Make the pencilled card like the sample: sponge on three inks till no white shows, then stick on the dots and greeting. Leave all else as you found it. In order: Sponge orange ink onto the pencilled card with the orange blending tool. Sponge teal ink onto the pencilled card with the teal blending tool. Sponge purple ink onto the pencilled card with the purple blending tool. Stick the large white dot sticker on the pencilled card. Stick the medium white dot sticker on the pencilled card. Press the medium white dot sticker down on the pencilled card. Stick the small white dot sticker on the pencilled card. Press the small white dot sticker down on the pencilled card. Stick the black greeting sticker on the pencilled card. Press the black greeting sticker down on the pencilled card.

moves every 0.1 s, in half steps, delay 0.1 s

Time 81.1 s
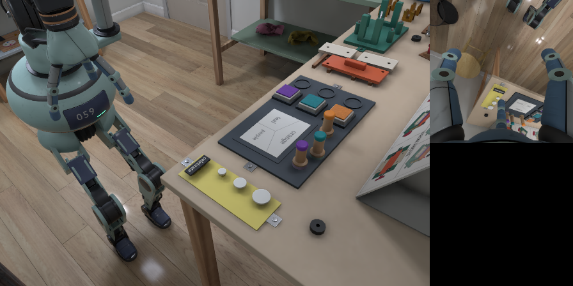C543 R427592393500600500571500571142t500418647i571541647m429541647e388483455

hold
B504502500
B516508500
B530514500
B542520500
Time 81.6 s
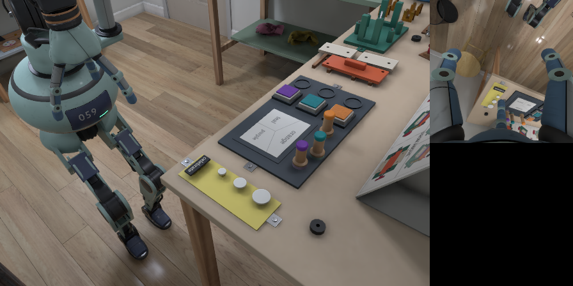C543 R430592392500600500571500571142t500418647i571541647m429541647e391483454

B547523500
B545522500
B538519500
B527513500
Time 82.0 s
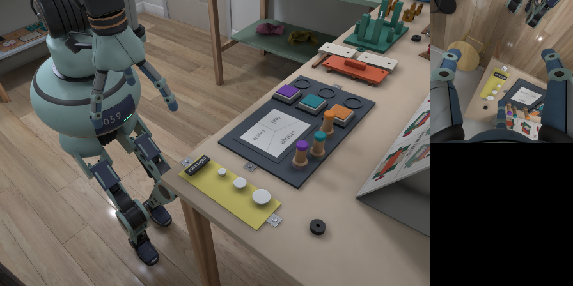C543 R452592384500600500571500571142t500418647i571541647m429541647e411483447

B512505500
hold
hold
hold
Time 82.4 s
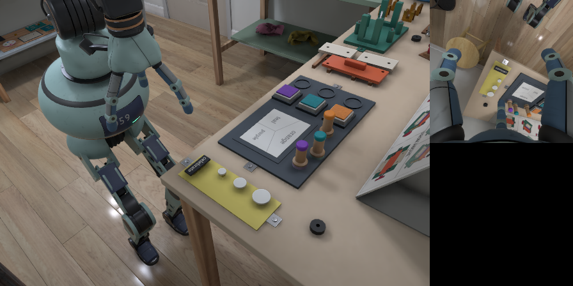C543 R457592382500600500571500571142t500418647i571541647m429541647e419483444

hold
hold
hold
R508500504500504500500t500504500i496498500m504498500
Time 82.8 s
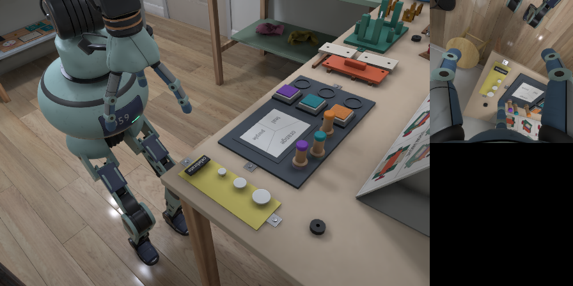C543 R457592382500600500571500571142t500418647i571541647m429541647e418483445

R521502506500508500500t500512500i490494500m510494500
R540506508500510500500i490494500m510494500
R557508513500514500500t500510499i491495499m509495499
R576510520500516500500t500507500i491495500m509495500
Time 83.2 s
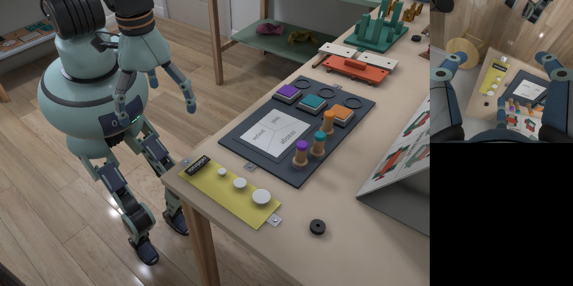C543 R463593384499600500575500566125t500429647i561535647m439535647e419483443

R588512524500516500500t500506500i490495500m510495500
R594512525501516497500t500505500i490494500m510494500
R596512524501516497500t500506500i490494500m510494500
R596512524499516498500t500507500i490494500m510494500
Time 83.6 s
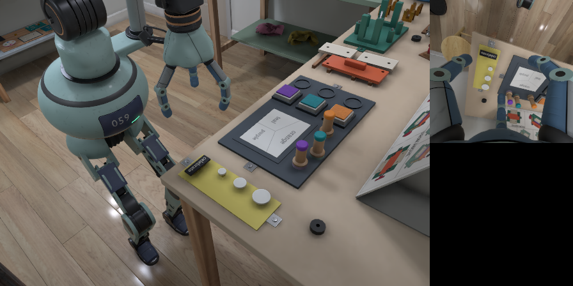C543 R483595388499600500583500556103t500437647i550529647m450529647e427486438

R594514525499516498500t500508500i490494500m510494500
R594514525501516497500t500508500i490494500m510494500
R596512524501516497500t500509500i490494500m510494500
R596512524500516500500t500509500i490494500m510494500
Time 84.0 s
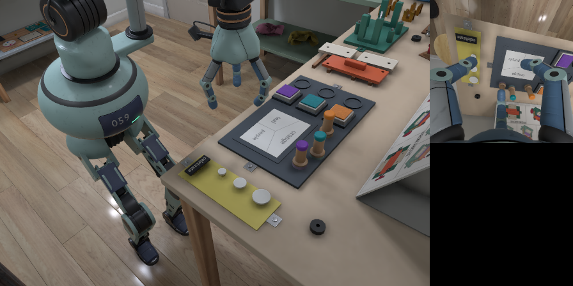C543 R504598394499600500589500545079t500446647i539522647m461522647e439491434

R594512525500516500500t500509500i489494500m511494500
R585512523501516497500t500512500i489494500m511494500
R573510519501516497500t500512500i495497500m505497500
R550506513499512498500t500512500i496497500m504497500
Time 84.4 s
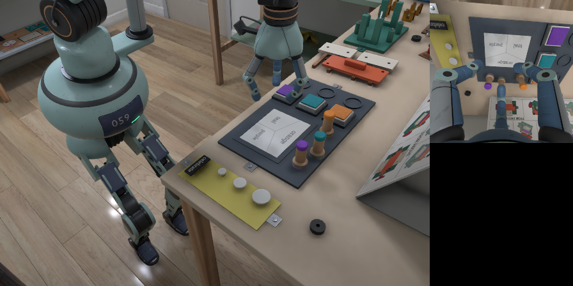C543 R524601398499600500594501534053t500459647i527515647m473515647e452499432

R530504509499508498500t500509500i499499500m501499500
R514502504t500506498i489494496m511494496
Rt500504500i499500500m501500500
Rt500507498i491495497m509495497
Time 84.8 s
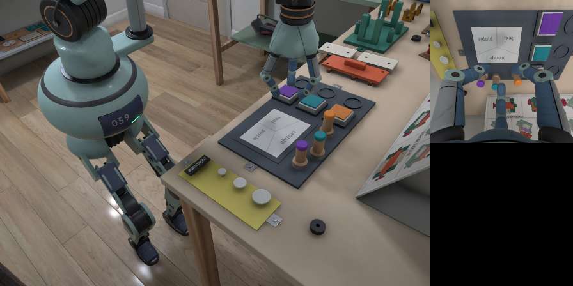C543 R530602400500600500596500529037t500470646i521512646m479512646e457503431

R500500500500502500500t500514496i485491493m515492493
R500500500t500501501i503502501m497502501
hold
Rt500493503
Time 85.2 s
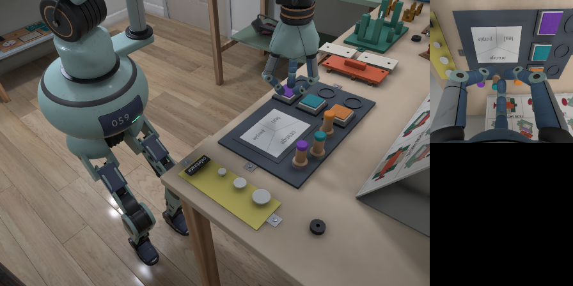C543 R530602400500600500596500528022t500477645i515508643m485509643e457503431

R502502499500508500500
R508504499500516500500
R516506497500526500500
R522510497500534500500
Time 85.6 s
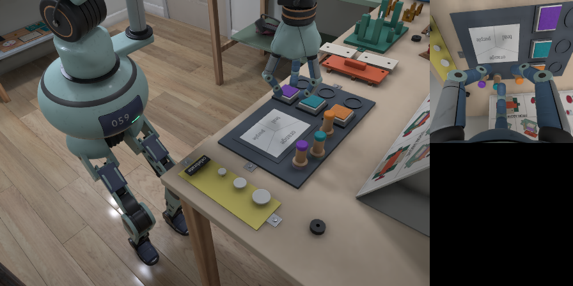C543 R531602400500600500598500520038t500472647i523514646m477514646e458503431

R530514497500538500500
R539518496500538500500
R547522496500538500500
R551524494499538498500
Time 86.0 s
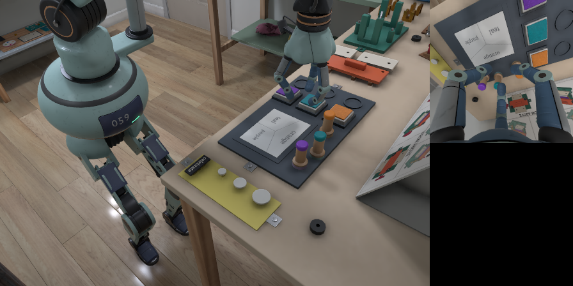C543 R538606399499600500600501491038t500472647i523514646m477514647e463509430

R546522494499536498500
R541518495500536500500
R534514495500538500500
R526512496499536498500
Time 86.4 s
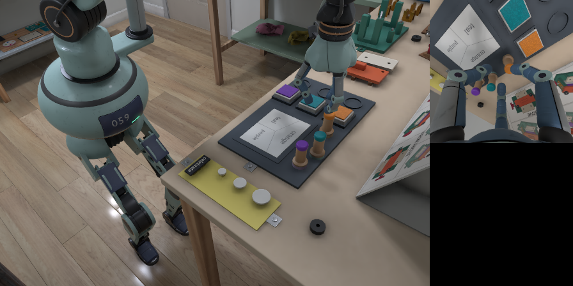C543 R548610397499600500593501463038t500472647i523514647m477514647e471518428

R518508496499528498500
R510504499500522500500
hold
hold
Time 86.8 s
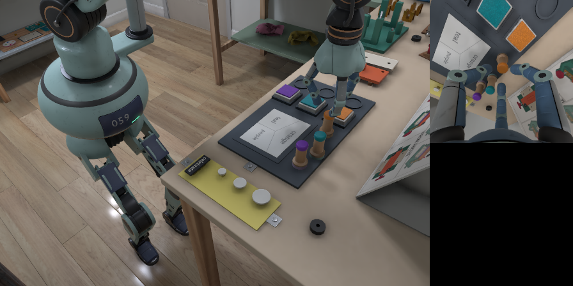C543 R551612397499600500584501445038t500472647i523514647m477514647e475523428

R500500500499500498500
hold
hold
R500506500
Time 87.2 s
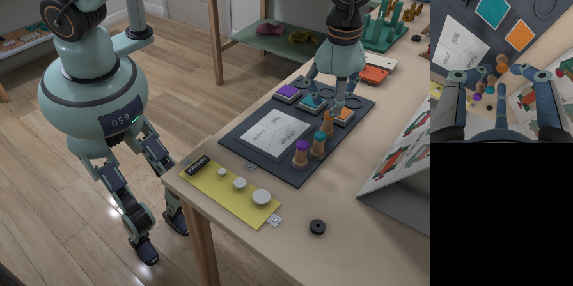C543 R551612397500600500583500445038t500472647i523514647m477514647e474522428

R500516500
R502528499
R502538499
R500540500
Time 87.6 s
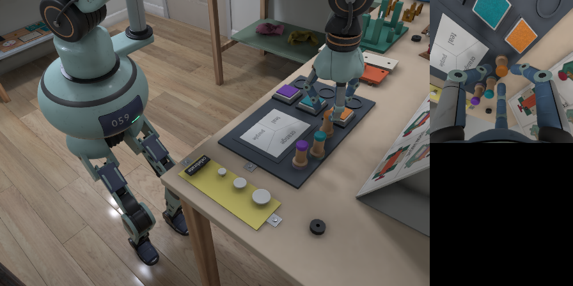C543 R552616397500600500583500445038t500472647i523514647m477514647e475524427

R500532500
R500522500
R500514500
hold
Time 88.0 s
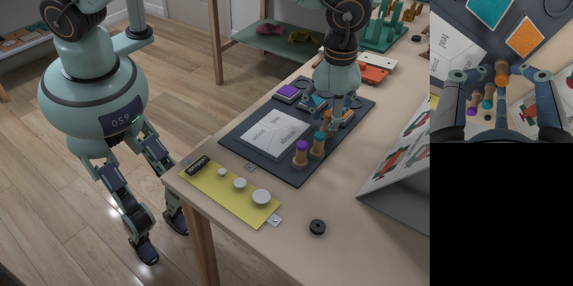C543 R552622397500600500583500445038t500472647i523514647m477514647e477526427

hold
Rt500506500i495497500m505497500
Rt500513500i490494500m510494500
Ri490494500m510494500
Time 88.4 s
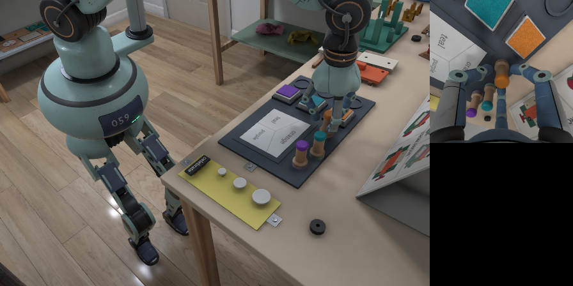C543 R552623397500600500583500445034t500475647i522513647m478513647e477527427

Rt500504498i495497498m505497498
Rt500512494i484491492m516491492
Rt500519490i477486485m523486485
Rt500524487i472484480m528484480
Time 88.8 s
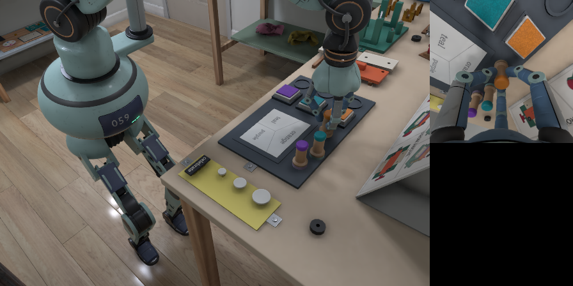C543 R552623397500600500583500445017t500484645i514508646m486508646e477527427

Rt500524485i470483477m530483477
hold
Rm530482477
Rt500523486i470482477m530482476
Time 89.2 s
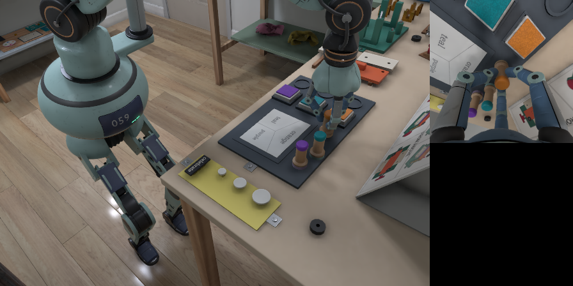C543 R552623397500600500583500445015t500486645i514508645m486509646e477527427

R500498500
R500492500
R501482502
R506468506
R513460515
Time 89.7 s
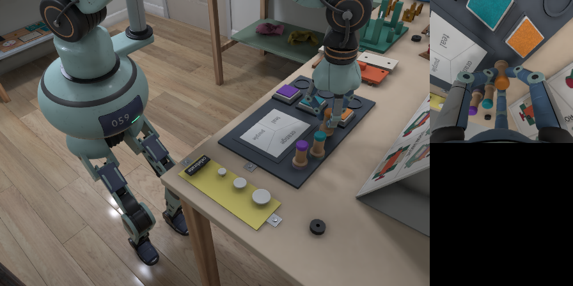C543 R552621397500600500583500445015t500486645i514508645m486509645e476526427

R526468534
R537484551
R539498550
R533504544
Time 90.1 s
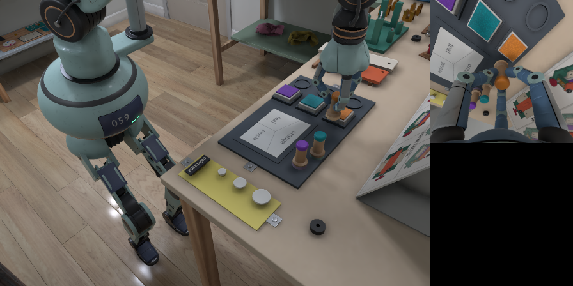C543 R557614404500600500583500445015t500486645i514508645m486508645e478526431

R522510529
R511518513
R506516504
R503512501
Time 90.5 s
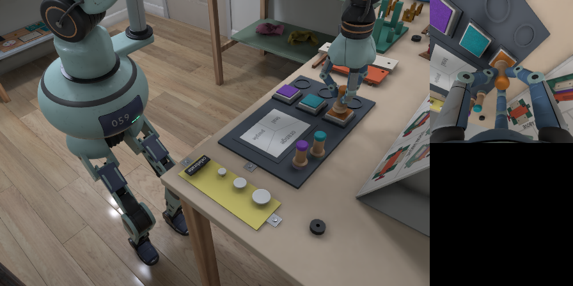C543 R562617410500600500583500445015t500486645i514508645m486509645e482530433

R500508500
hold
hold
R498494501
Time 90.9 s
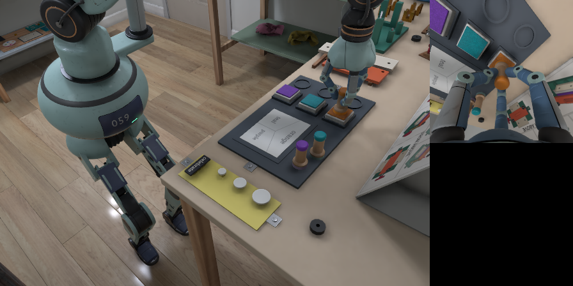C543 R563618410500600500583500445015t500486645i514508645m486508645e482531433

R493486498i469483476m530481476
R474484491
R453488484
R431494476
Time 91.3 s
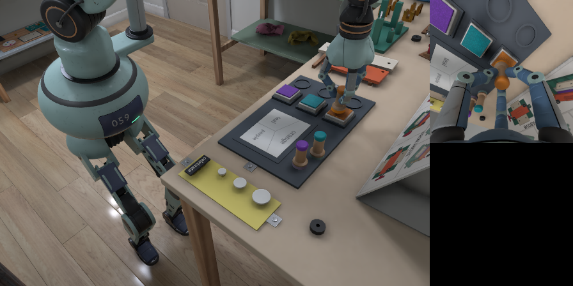C543 R560616410500600500583500445015t500486645i514508645m486508645e480527433

R424504472
R434516477
R450526482
R472528490
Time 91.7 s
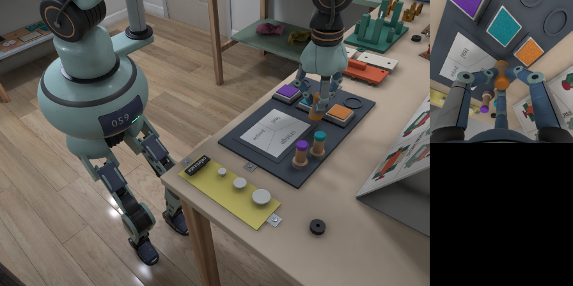C543 R545617405501600500583499445015t500485645i514508645m486508645e471516431

R489526497
R498522501
R501514502
R503506510
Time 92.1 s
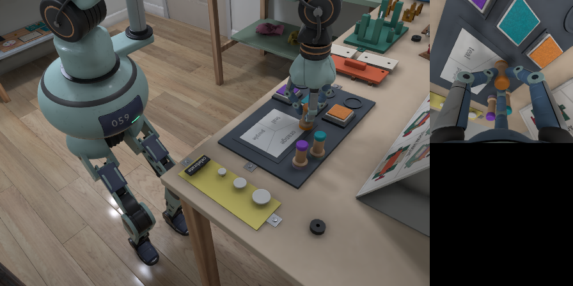C543 R541623403500600500583500445015t500485645i514508645m486508645e470516430

R504504520
R496504520
R482504516
R466504498
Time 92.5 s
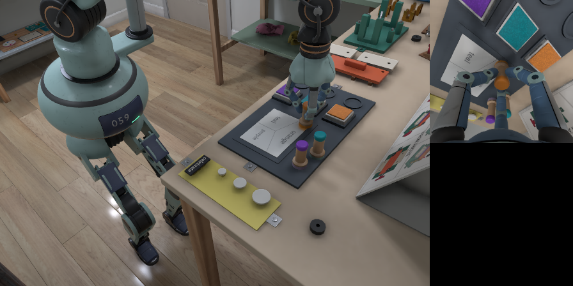C543 R541623406500600500583499445015t500486645i513508645m486508645e470515431

R455504479
R451504472
R449504472
R449504472
